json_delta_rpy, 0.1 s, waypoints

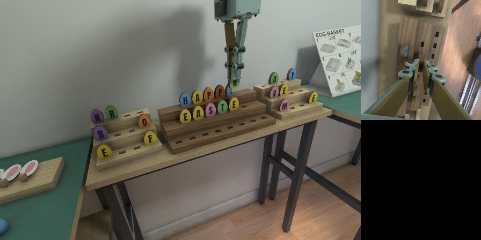R 900 -120 996, 0 1 -100, -100 -1 0, 10. Base. Camera 370 234 1144, 86 -24 -44, -32 -94 -11

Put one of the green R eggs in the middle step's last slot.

{"arm": {"position": {"x": 1.4, "y": -27.3, "z": -9.1}, "rotation": {"roll": -0.8, "pitch": -0.2, "yaw": 2.8}, "grip": 0.00}, "base": {"forward": 0.0, "left": 0.4, "turn_left": 0.0}}
